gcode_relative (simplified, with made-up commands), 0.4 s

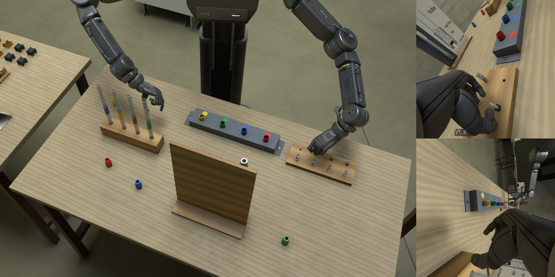R 420 -233 112, 53 12 -84, -22 98 0, 26, tips 13 13 104, 12 66 105, 6 37 62, -8 34 56, -18 33 50. L 513 399 51, 0 0 -100, -46 89 0, 14, tips 14 -21 91, 14 -58 91, 5 -37 62, -8 -33 55, -18 -33 50. Base. Camera 1362 63 1287, -57 -5 -82, -9 100 0

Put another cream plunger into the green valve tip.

T1 G91 G1 X0.0 Y0.0 Z0.0 A0.0 B0.0 C0.0 S25.6
T2 G91 G1 X0.3 Y-1.8 Z-7.2 A0.0 B0.0 C0.0 S6.9
T2 M100 (thumb) 1.0 -5.1 0.0
T2 M100 (index) 0.5 4.5 0.6
